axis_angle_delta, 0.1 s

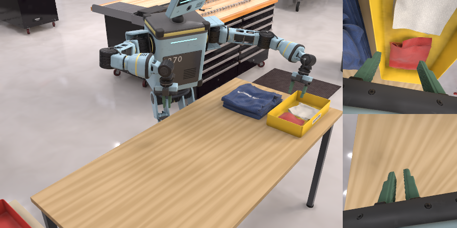R 451 -261 246, -1 0 -100, 52 86 -1, 16. L 503 558 150, 10 -34 -93, 96 29 0, 70. Base. Camera 1933 -871 1138, -79 34 -51, 41 91 -2

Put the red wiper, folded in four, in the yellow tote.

right position: 0.0 0.0 0.0
left position: 0.3 1.9 -2.4; rotation: -0.81 -0.34 0.48 6.3
base: 0.0 0.0 0.0
